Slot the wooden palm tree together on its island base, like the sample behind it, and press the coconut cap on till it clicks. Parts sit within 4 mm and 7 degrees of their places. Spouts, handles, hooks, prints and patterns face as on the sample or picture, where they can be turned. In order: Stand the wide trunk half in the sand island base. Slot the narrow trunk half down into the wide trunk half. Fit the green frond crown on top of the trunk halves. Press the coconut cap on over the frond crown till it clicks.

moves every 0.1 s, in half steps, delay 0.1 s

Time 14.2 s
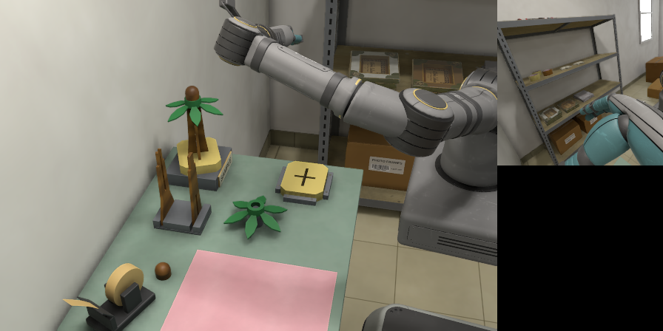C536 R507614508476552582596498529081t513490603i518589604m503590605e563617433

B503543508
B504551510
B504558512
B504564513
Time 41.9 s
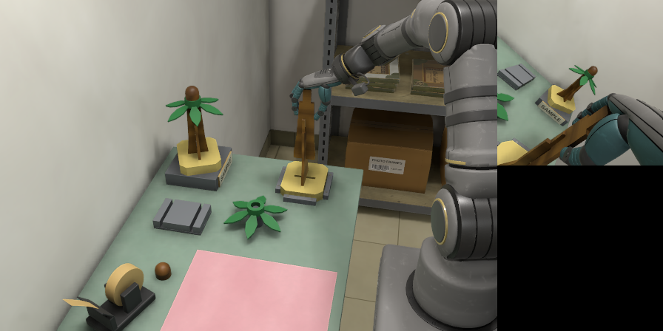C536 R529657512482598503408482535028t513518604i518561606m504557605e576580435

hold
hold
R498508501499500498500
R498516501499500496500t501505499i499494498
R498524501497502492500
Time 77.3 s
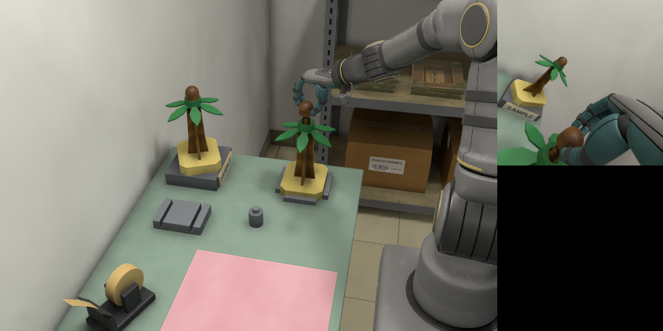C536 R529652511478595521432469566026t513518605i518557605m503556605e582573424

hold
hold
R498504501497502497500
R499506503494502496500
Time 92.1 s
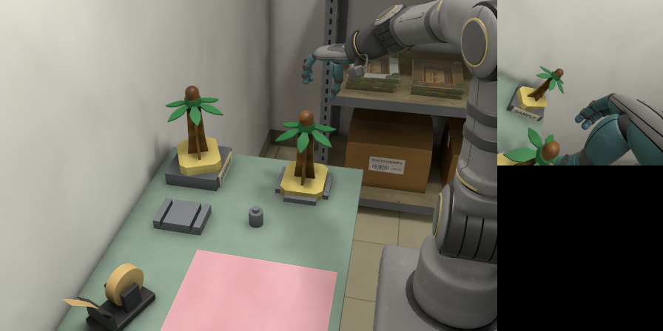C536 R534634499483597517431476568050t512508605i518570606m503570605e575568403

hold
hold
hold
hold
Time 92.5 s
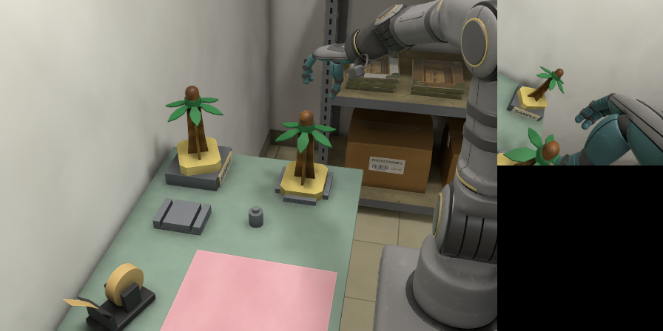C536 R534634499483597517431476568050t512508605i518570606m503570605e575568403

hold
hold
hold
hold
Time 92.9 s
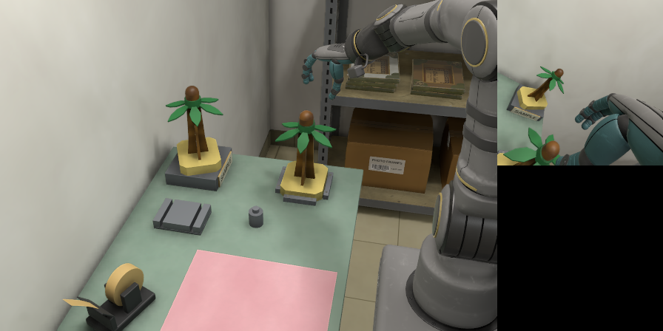C536 R534634499483597517431476568050t512508605i518570606m503570605e575568403

done
